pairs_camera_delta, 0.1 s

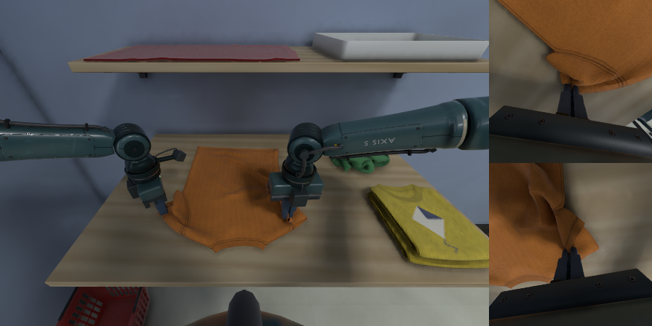R 109 126 483, -3 78 62, 100 -2 7, 3. L -219 122 507, 3 79 62, 48 53 -70, 3. Base. Head 0 38. Camera 1205, 0 -79 -62

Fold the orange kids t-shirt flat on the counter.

R: position x=+7 y=-12 z=-7 rotation rx=+0.0 ry=-3.1 rz=+0.7 grip=-3 | L: position x=-5 y=-5 z=-8 rotation rx=+0.0 ry=-1.6 rz=-4.4 grip=-3 | base forward=+0 left=+0 turn_left=+0.0 | head pan=+0.0 tilt=-0.1
